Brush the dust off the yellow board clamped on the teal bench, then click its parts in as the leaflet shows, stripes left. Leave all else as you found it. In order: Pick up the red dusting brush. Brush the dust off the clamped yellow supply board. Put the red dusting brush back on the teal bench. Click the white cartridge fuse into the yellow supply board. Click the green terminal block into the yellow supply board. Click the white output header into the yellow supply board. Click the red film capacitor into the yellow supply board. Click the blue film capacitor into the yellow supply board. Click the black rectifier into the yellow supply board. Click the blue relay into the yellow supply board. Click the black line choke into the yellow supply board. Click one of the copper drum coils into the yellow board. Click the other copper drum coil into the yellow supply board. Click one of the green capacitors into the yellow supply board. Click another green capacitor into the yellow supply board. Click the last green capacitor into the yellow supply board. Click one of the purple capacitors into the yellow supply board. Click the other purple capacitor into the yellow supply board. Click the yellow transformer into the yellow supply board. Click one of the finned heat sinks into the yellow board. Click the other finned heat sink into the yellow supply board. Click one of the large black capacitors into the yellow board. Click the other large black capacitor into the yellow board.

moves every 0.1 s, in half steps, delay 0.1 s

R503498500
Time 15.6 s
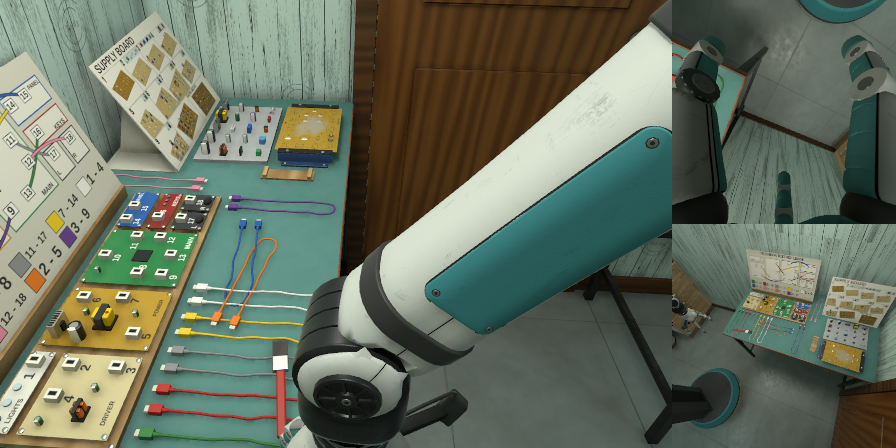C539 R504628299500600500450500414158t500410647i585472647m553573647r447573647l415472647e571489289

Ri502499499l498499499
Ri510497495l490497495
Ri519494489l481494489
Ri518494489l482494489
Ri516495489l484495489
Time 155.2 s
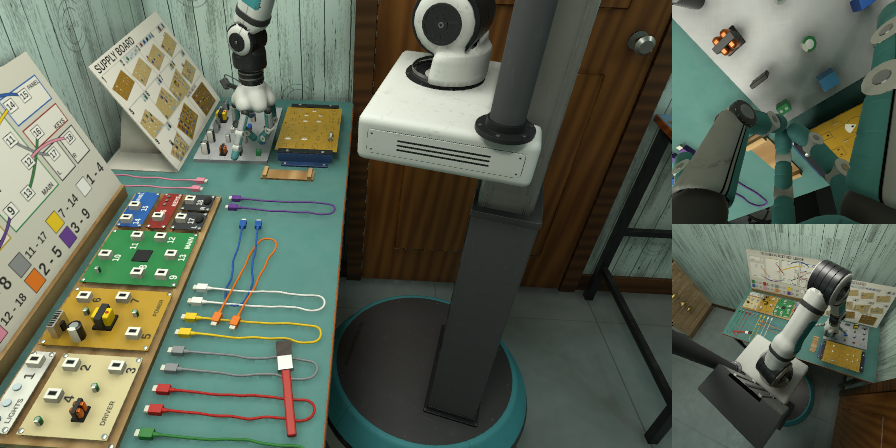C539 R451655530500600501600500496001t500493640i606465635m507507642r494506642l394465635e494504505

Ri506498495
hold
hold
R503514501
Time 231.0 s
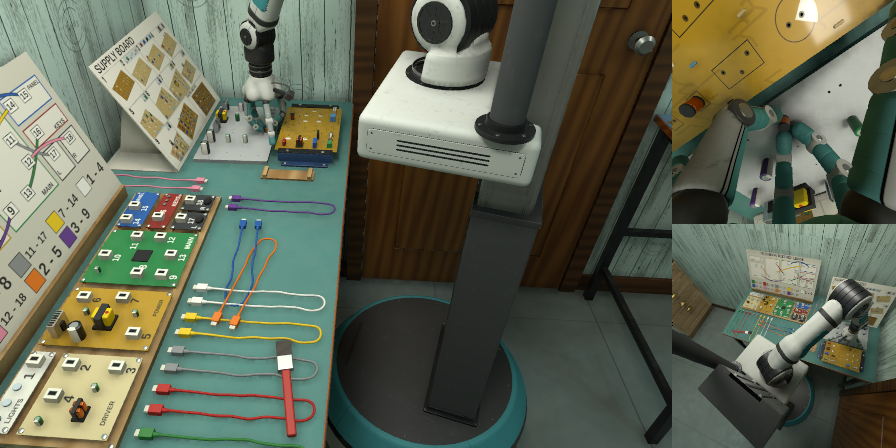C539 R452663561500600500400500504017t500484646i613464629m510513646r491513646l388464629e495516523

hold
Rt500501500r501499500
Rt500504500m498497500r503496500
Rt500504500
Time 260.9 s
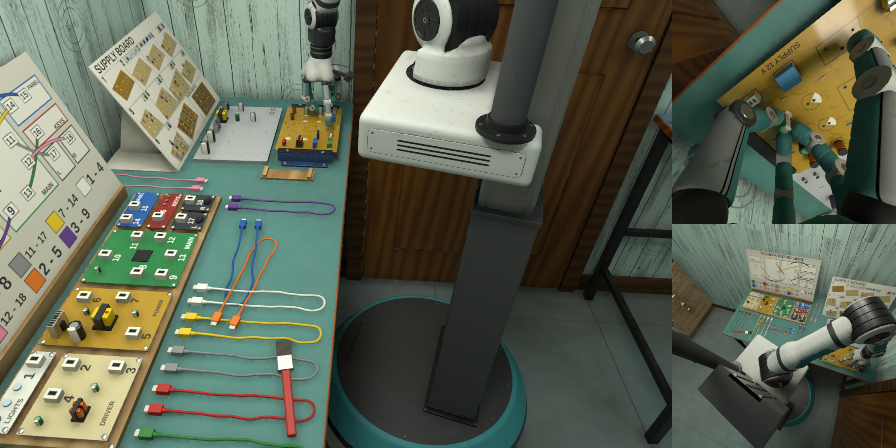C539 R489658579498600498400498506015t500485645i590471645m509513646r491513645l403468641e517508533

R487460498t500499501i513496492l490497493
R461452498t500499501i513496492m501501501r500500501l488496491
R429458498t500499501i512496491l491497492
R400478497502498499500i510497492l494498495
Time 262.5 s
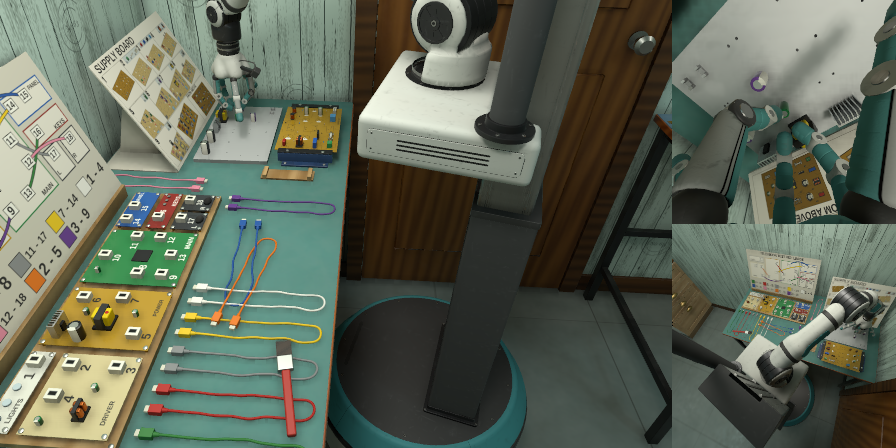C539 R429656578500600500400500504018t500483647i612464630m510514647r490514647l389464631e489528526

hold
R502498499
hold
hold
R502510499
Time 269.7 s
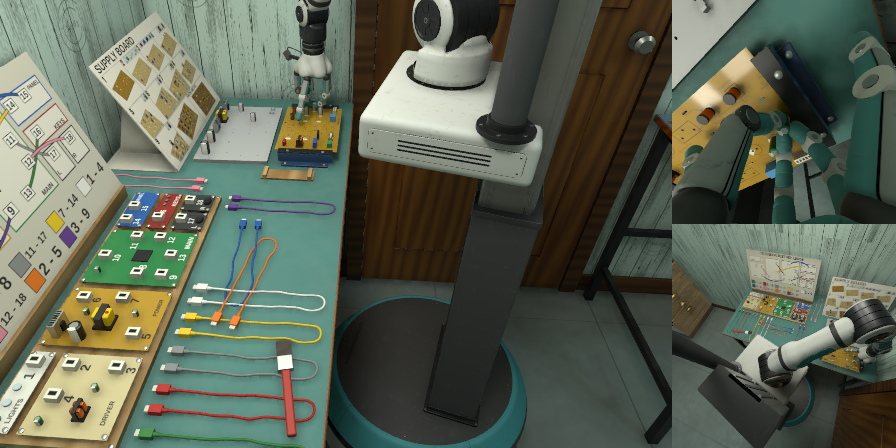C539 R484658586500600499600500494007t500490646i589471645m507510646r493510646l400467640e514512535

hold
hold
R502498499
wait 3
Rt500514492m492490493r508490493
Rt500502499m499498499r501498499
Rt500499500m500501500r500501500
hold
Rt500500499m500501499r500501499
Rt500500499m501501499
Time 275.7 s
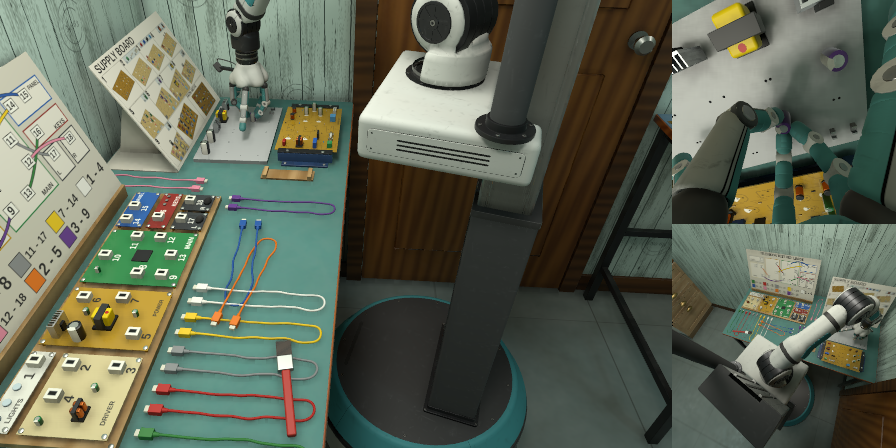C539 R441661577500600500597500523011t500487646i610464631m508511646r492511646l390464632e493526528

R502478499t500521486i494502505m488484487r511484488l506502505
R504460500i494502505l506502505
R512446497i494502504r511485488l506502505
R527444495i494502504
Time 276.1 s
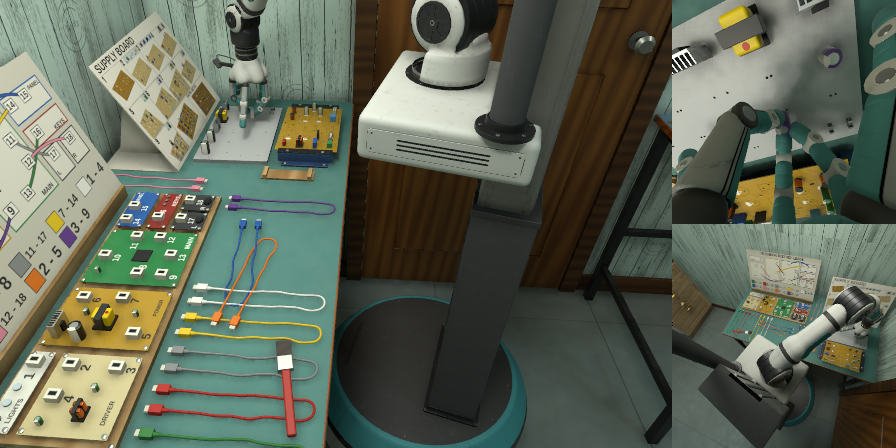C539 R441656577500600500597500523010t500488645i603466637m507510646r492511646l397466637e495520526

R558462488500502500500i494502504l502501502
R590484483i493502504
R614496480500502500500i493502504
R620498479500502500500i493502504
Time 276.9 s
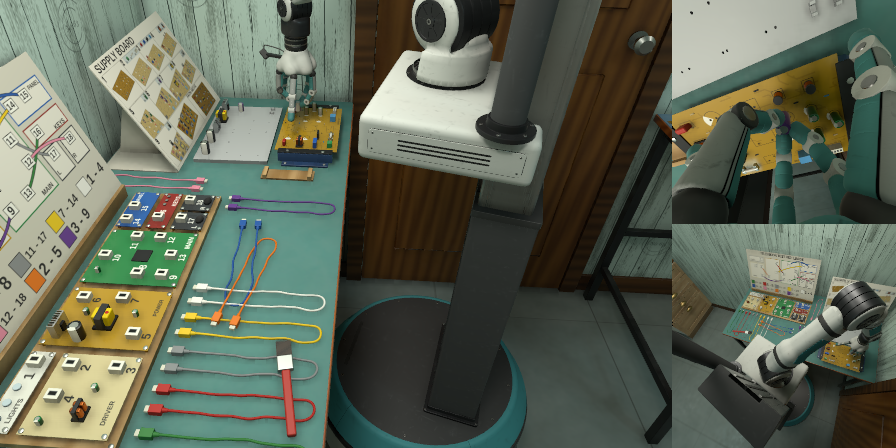C539 R477651571500600500598500520010t500488645i590470645m507510646r492511646l402468641e512504526

R510520497
R503506498
R502498499
hold
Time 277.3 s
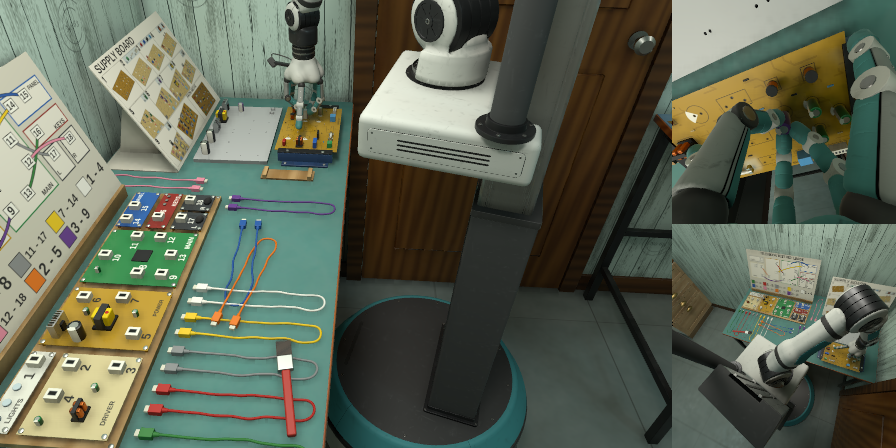C539 R479655570500600500598500520010t500488645i590470645m507510646r492511646l402468641e511506527

hold
R500500500501500502500
R500502500
R502502499501502502500
R503502501
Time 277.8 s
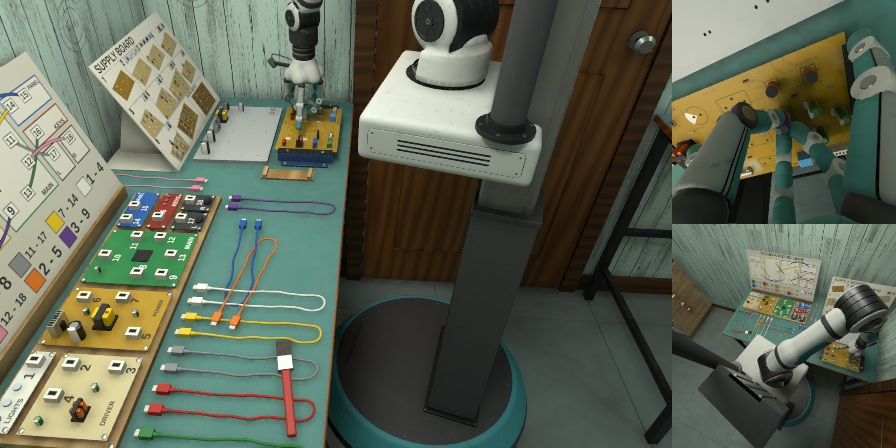C539 R479656570499600500598501520010t500488645i590470645m507510646r492511646l402468641e511506527

R503504501
R502504499
hold
hold
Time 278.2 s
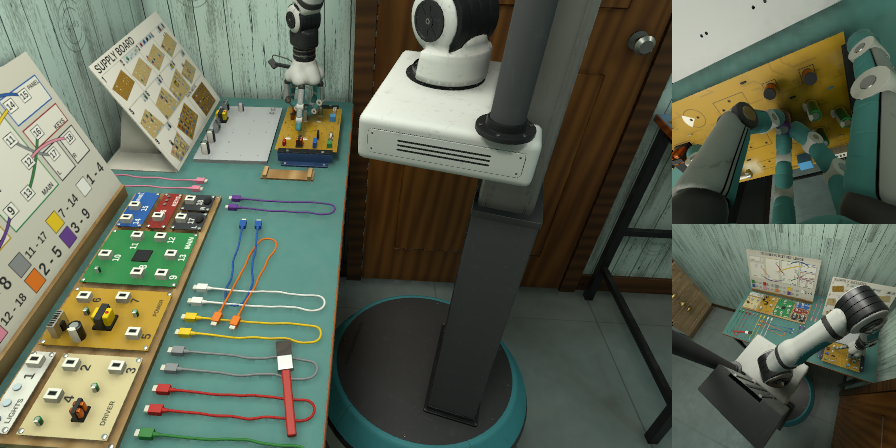C539 R479656571499600500598501519010t500488645i590470645m507510646r492511645l402468641e511506528

hold
R502504499
R502510499
R502512499
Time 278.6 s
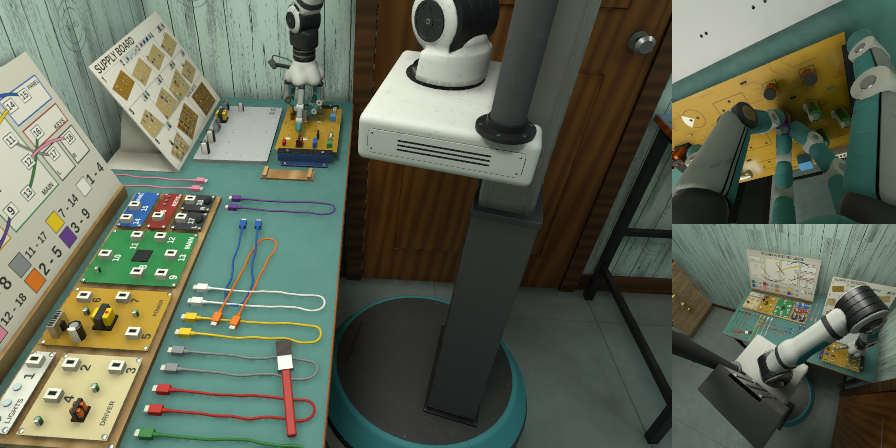C539 R479657571499600501598501519010t500488645i590470645m507510646r492511645l402468641e511507528

R501516497
hold
hold
R502506499
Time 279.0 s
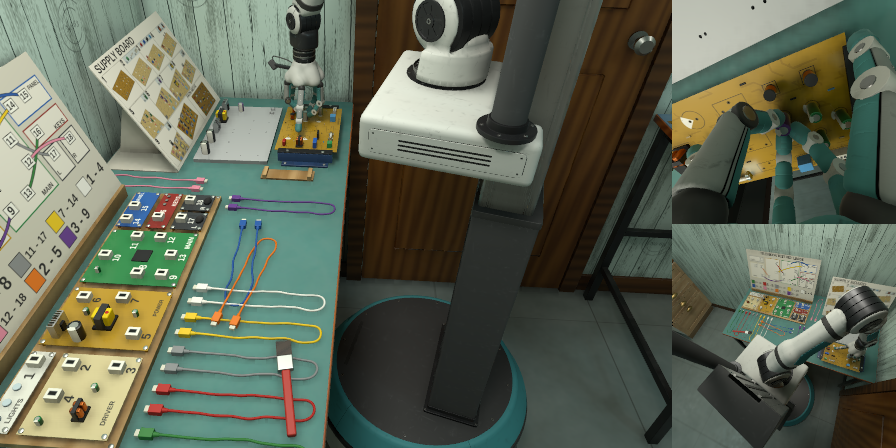C539 R479657571499600501598501519010t500488645i590470645m507510645r492511645l402468641e510507528

R502500499
R502500499
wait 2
R502500499t500511494m494492495r506492495l499500500
Rt500501500m500499500r500499500
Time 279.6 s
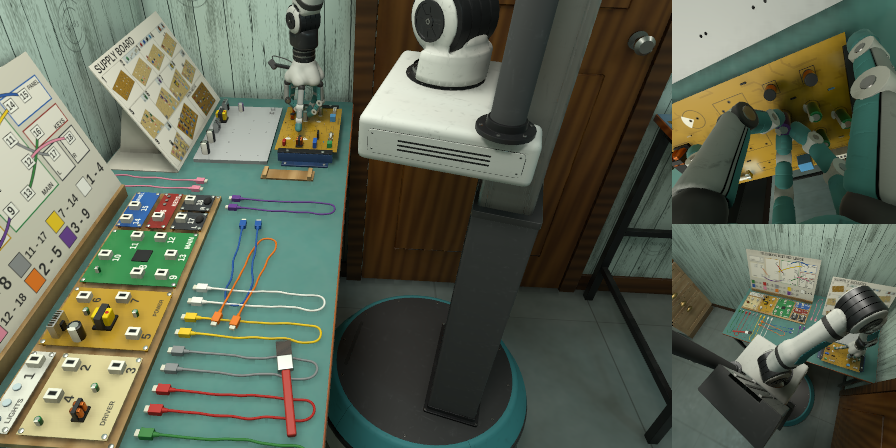C539 R479657571499600500598501519010t500487645i590470645m507510646r492511645l402468641e511507528

Rt500499500m500501500r500501500
Rm500500499
Rt500500499m500500499r500500499l501500501
Rt500499499m501501499r499501499
Rm501501500l501500501
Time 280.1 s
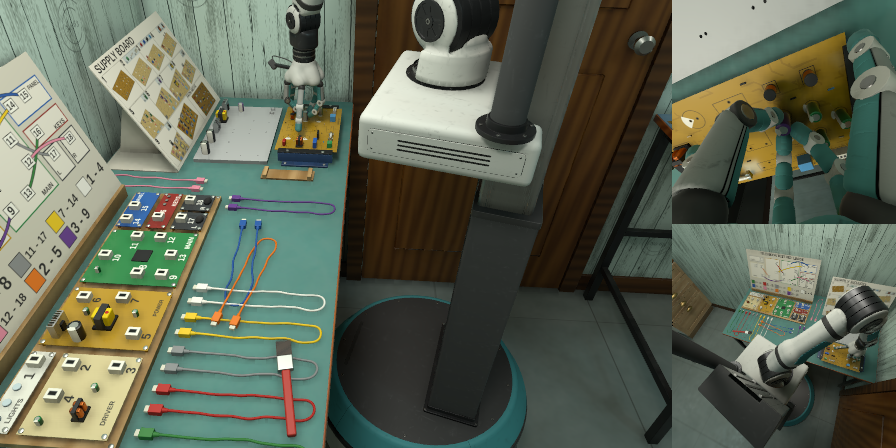C539 R479657571499600500598501519014t500485646i590470645m508512646r491513645l401468641e511507528

hold
R502488499
R502468499r500499500l499500499
R492454502500498500500r501499500
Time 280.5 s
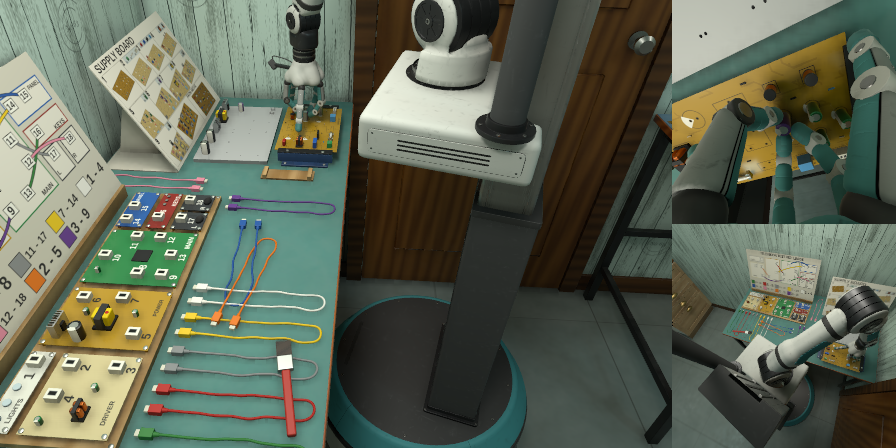C539 R479655571499600500598501519016t500485645i590470645m509513646r490514645l403468642e512505527

R474452511500494500500t500499501i509497495m501501501r500500501l493498495
R447464525500490500500t500498501i513496492m501502501r500501501l488496491
R416482539500486500500t500498501i513496492r499501501l490496492
R393496548499482498500t500498501i513496491m501501500r499501501l488496490
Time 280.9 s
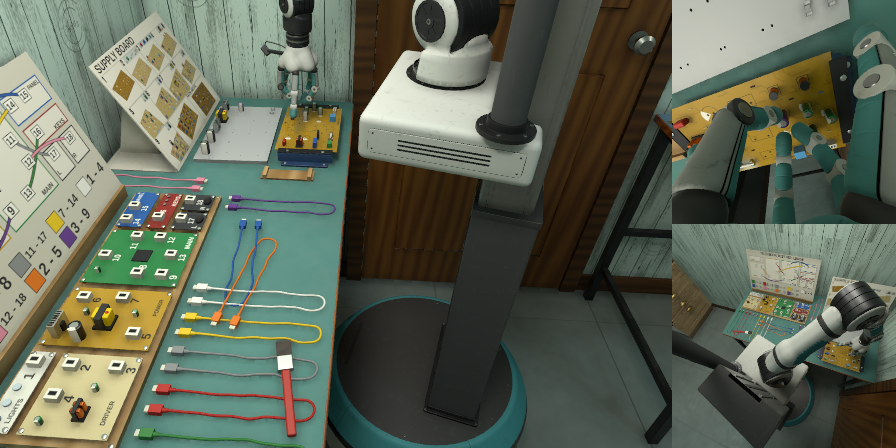C539 R470647575499600500597501525018t500483646i599468640m510514646r490514646l398467639e509506525

R383500554500480500500i510497492m501501500
R383498554500480500500i507498494
R385498553500480500500i504499496l494498494
R400504547501484502500l496499496
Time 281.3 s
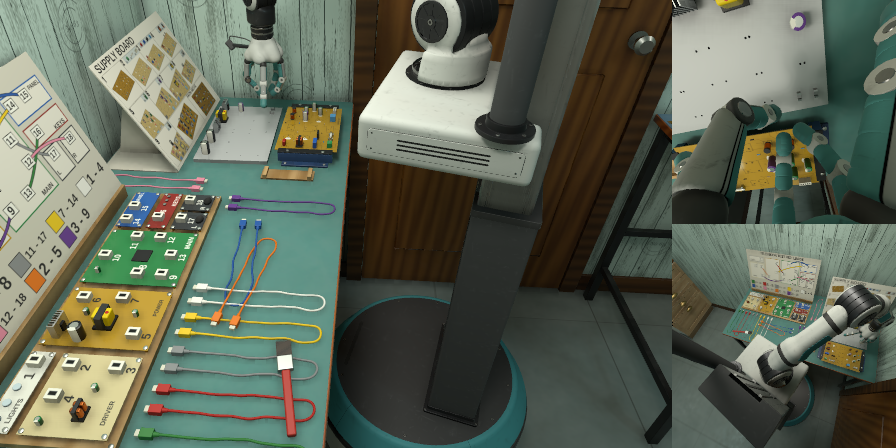C539 R445647586501600500592500539020t500482647i610464631m511515646r489514646l391464633e497522530

R423516535501488502500
R451528523501492502500i501500499l498499498
R480538510
R497532502
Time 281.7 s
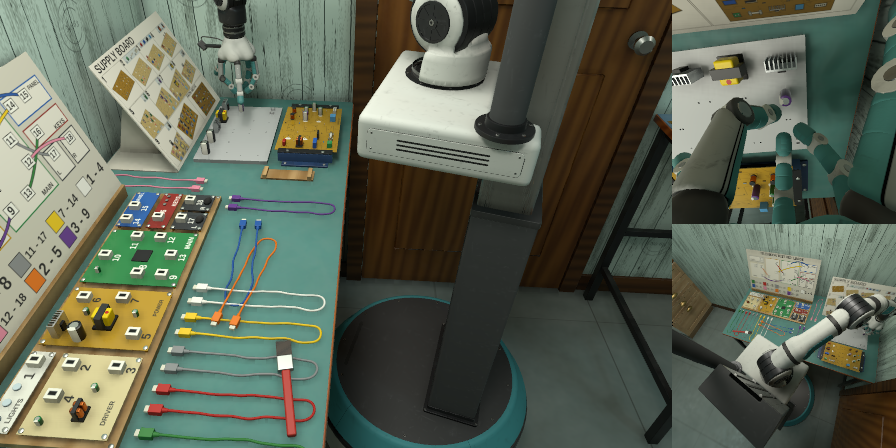C539 R430652593501600499589500546020t500482647i612464629m511515646r489514646l391464633e491536532

R502514499l496499496
hold
hold
hold
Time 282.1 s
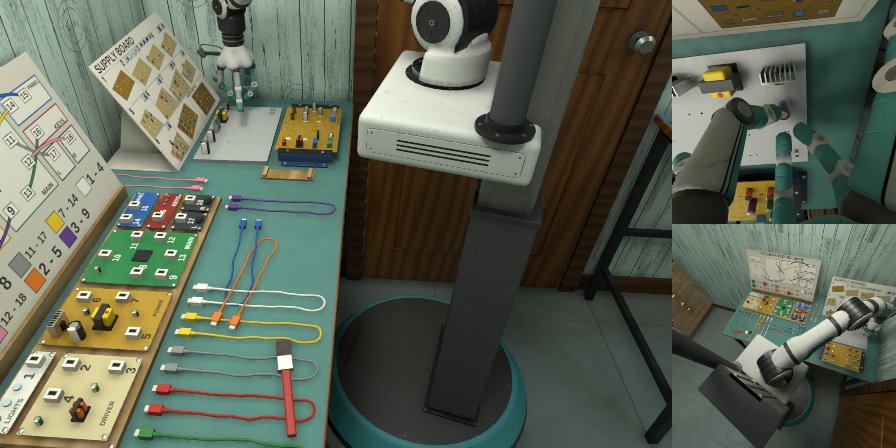C539 R430655593500600500589500546020t500482647i612464629m511515646r489514646l391464632e491537533

hold
R502510499
R502522499
R503528498
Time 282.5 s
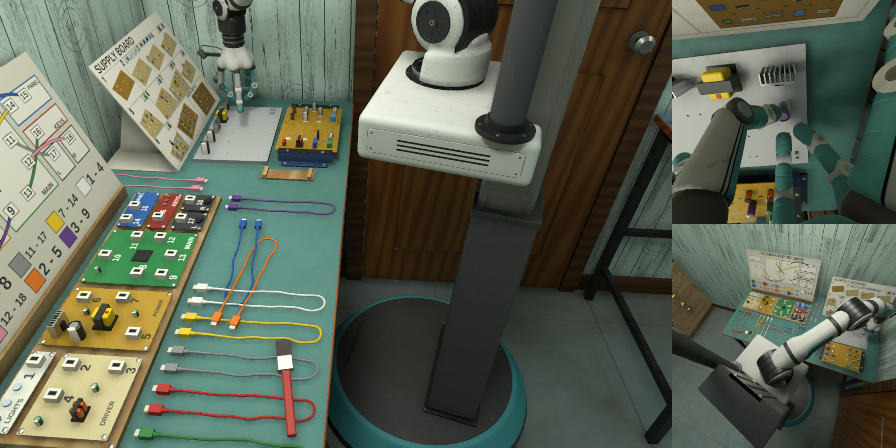C539 R430658593500600500589500546020t500482647i612464629m511515646r489514646l391464632e491539533

R503524498501498502500
R502514499
hold
hold
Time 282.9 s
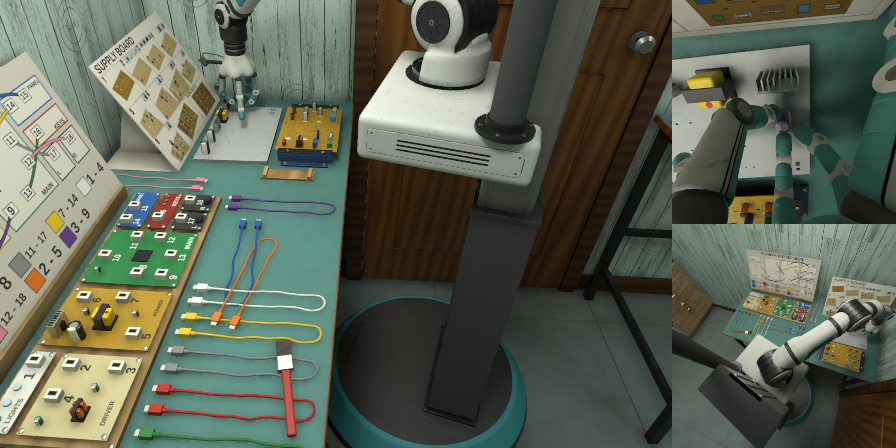C539 R430661593500600500588500547020t500482647i612464629m511515646r489514646l391464632e490541534

hold
Rt500504500m498497500r502498500
Rt500505500m498496500r503497500
Rt500505500m497496500r503496500
Rt500505500m497496500r503496500
Rt500504497m498497498r502497498l497499497
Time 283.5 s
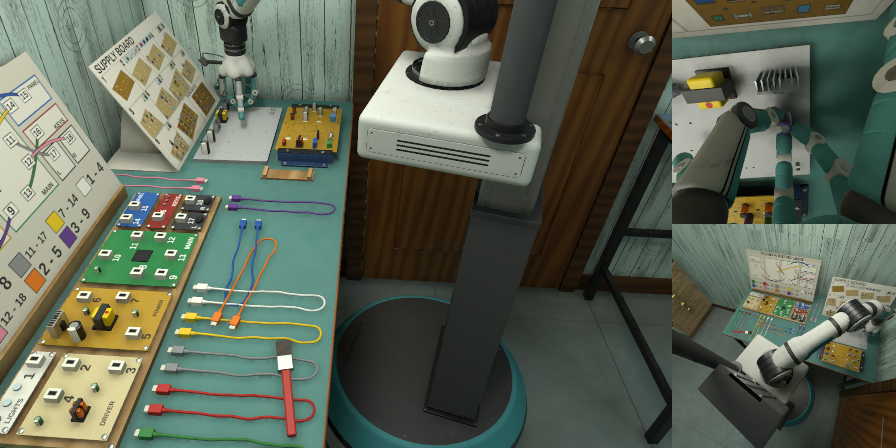C539 R430661593499600500588500547014t500486647i612464629m509512647r491512647l391464632e490541534

Rt500513492i498501502m493491493r507491493l499500499
Rt500521486i495501504m489485488r511485488l502501502
Rt500522485i494502505m488483487r512484487l505502504
R502488499i494502505l505502504
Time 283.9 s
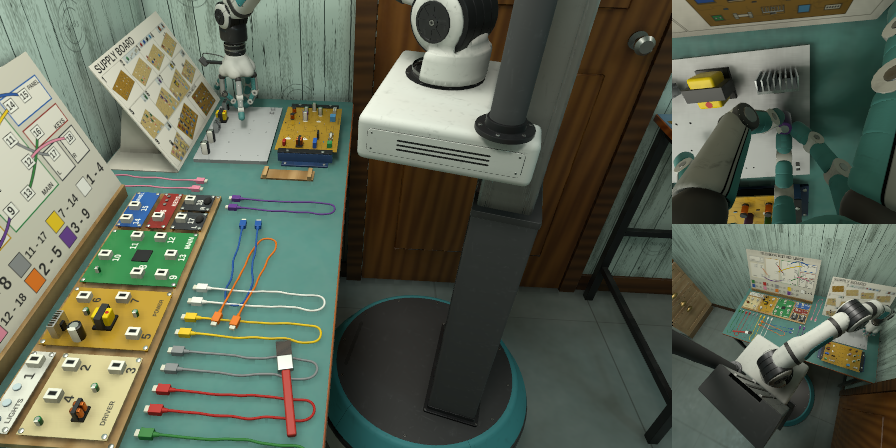C539 R430662593500600500588500547011t500488646i610464632m508511646r492511646l393465634e490541534

R502470499i494502505l505501504
R505448497i494502504l506502504
R511432496i494502504
R532432488i494502504l503501502
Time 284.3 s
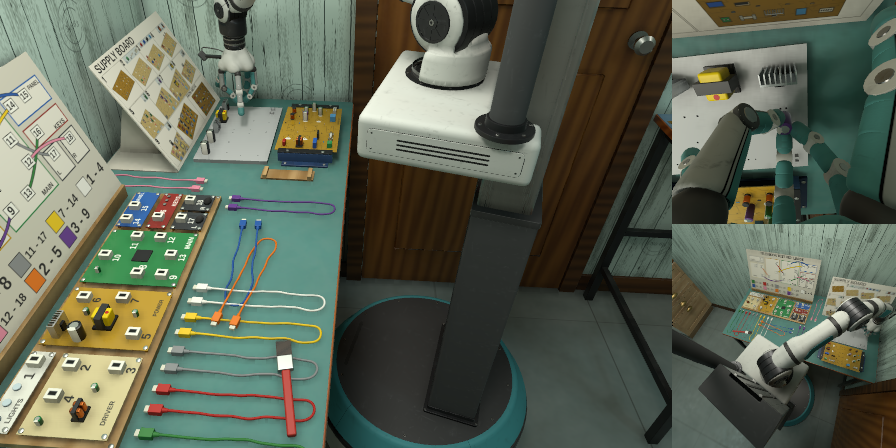C539 R431654593499600500588500547010t500488646i602467637m508511646r492511646l400468640e492533532

R565448472500502500500i494502504l504501502
R594468462i494502504l504501502
R610484454i494502503m488484487l504501502
R618494452499502498500i494502503l504501502
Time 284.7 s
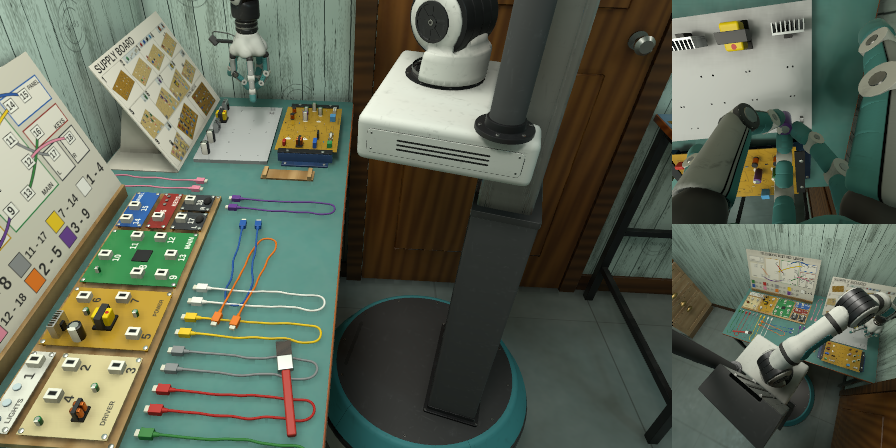C539 R446645587499600501589501546010t500488646i595469642m508511646r492511646l405469642e502515528

R620498451i495502503l504501502
R618502452
R615504451499502498500l503501501
R602514457
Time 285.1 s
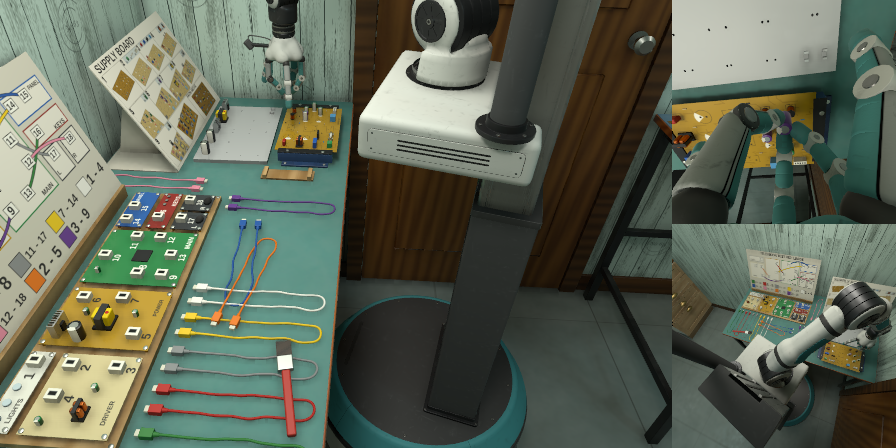C539 R472645577499600501589500545010t500488646i590471645m508511646r492511646l409470644e513502524

R586530464
R560542475
R532544488
R511532496
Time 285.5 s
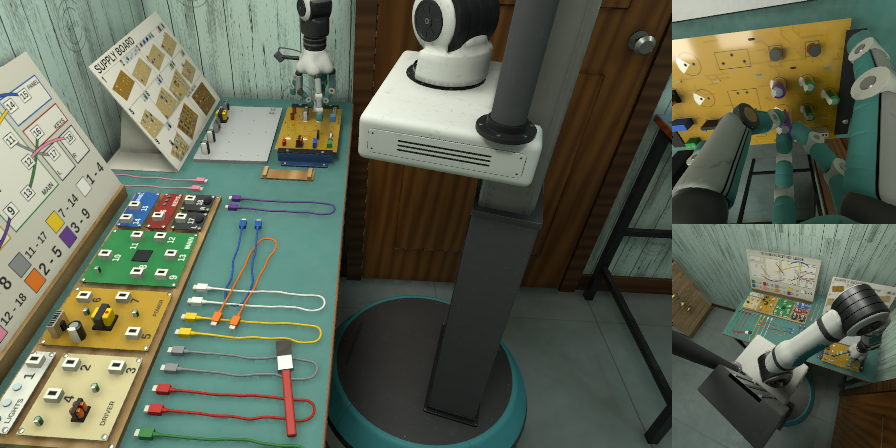C539 R488652570499600500589500545010t500488646i590471645m508511646r492511646l410471645e516502527

R503514498
hold
hold
hold
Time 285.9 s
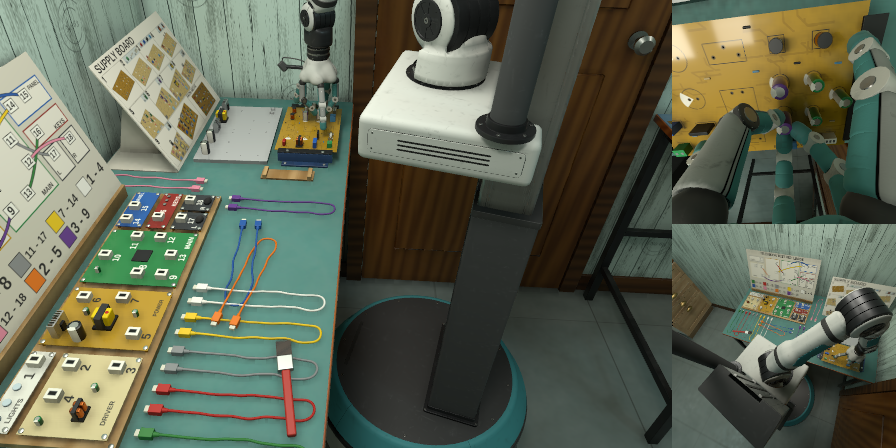C539 R489655570500600500589500545010t500488646i590471645m508511646r492511646l410471645e516504528

hold
R501500497
R501502497501500502500
hold
R502502499
R502504499
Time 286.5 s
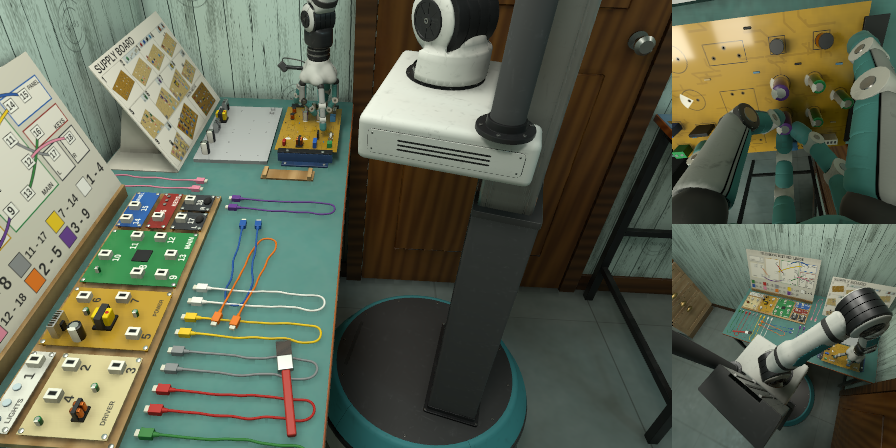C539 R488656570499600501589500545010t500488646i590471645m508511646r492511646l410471645e515504528

R502504499
hold
hold
hold
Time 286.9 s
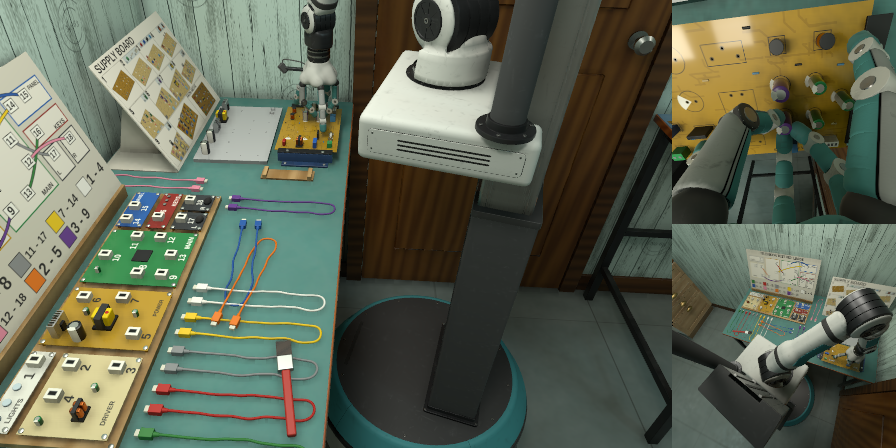C539 R488657570499600501589500545010t500488646i590471645m508511646r492511646l410471645e515504528

R502504499
R502510499
R502512499
R502516499
hold
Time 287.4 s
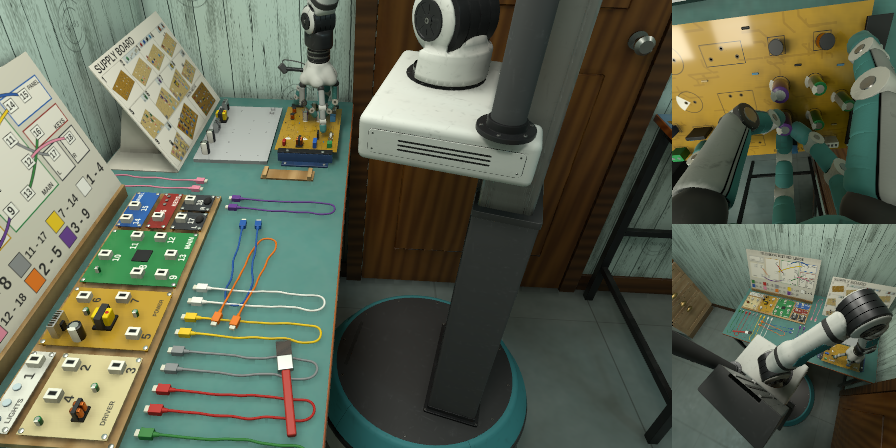C539 R488657570499600501589500545010t500488646i590471645m508511645r492511645l410471645e515505529

hold
R503506498
R503500498
R502500499
hold
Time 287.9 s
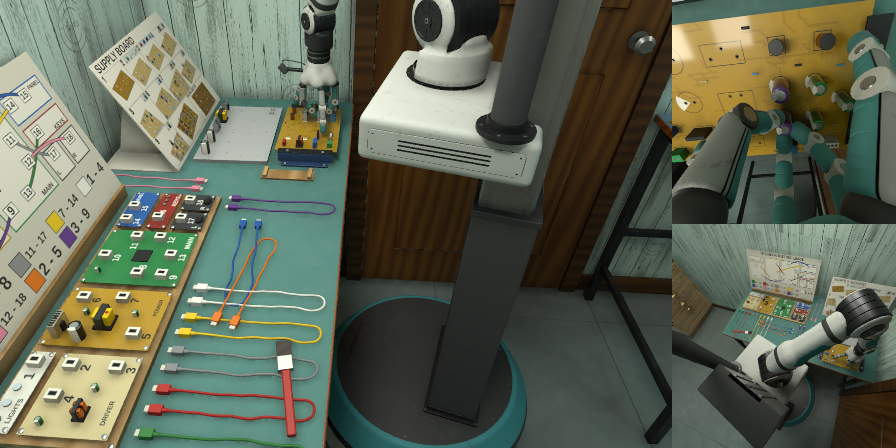C539 R488657570499600501589500545010t500488646i590471645m508511645r492511645l410471645e515505529

hold
Rt500511494m494492495r506492495
Rt500501500m500499500r500499500
Rt500499500m500501500r500501500
hold
Rt500500499m500500499r500500499
Rt500499499m501501499r499501499
Rt500498499r499502499
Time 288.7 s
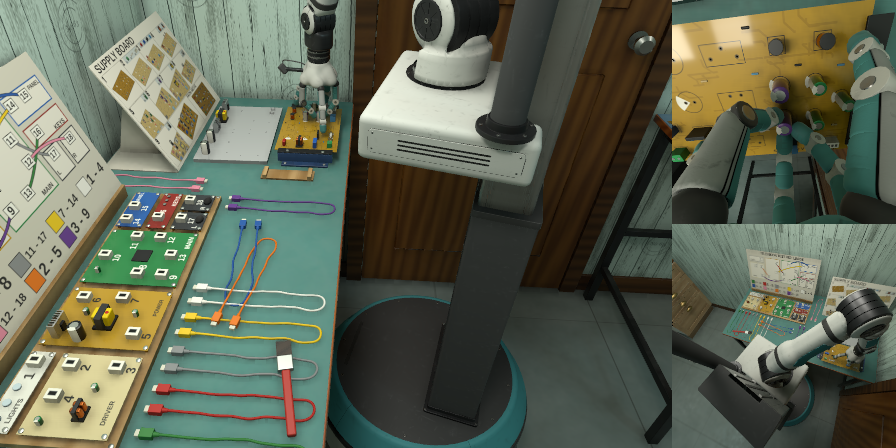C539 R488657570499600501589500545014t500486646i590471645m509513646r491513646l410471645e515505529

Rm501502500r499502500
R502492499m501501500r499501500
R502480499t500499501i510497495m500501501r499500501l490497495
R501472497t500498501i513495492m500500501r499500501l487496492
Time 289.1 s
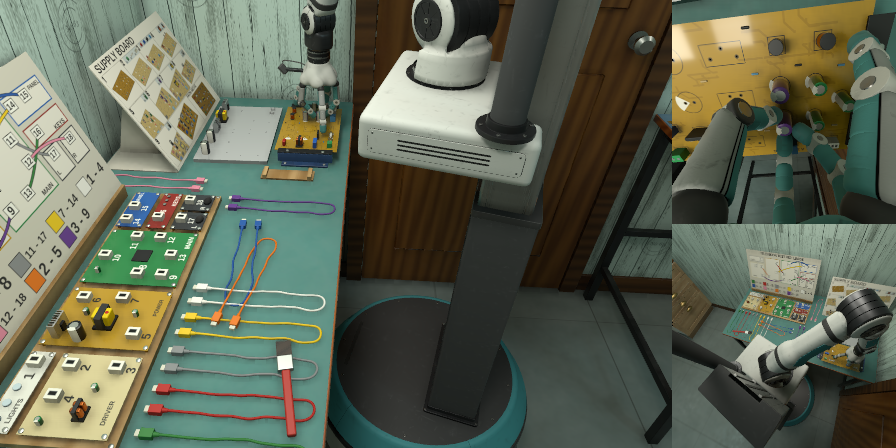C539 R488656570499600501589500545018t500484645i590471645m510514645r490514645l410471645e516504528

R501470497i516494489m500500501l487496492
R502478499i512496491m501500500l488496491
R502488499i510497492r500501500l491497493
Ri507498495l493498494
